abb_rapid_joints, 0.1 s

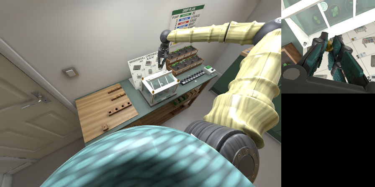R joints 128 66 40 103 -78 -73 64, 693 -494 1128, 0 1 -100, 58 82 1, 13. Torso joints 826. Base. Head -25 53. Camera 117 -33 1666, 54 -25 -80, -42 -91 0
MoveAbsJ [127.7,65.8,40.1,103.1,-78.2,-72.7,64.1], vmax, fine, tool0;
g_MoveTo 12.9;
Set_torso [825.9];
Set_base [0.0,0.0,0.0];
Set_head [-25.0,53.1];

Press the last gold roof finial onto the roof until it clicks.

MoveAbsJ [127.4,67.7,39.1,98.6,-78.9,-72.9,62.5], vmax, fine, tool0;
g_MoveTo 0.0;
Set_head [-24.8,53.0];
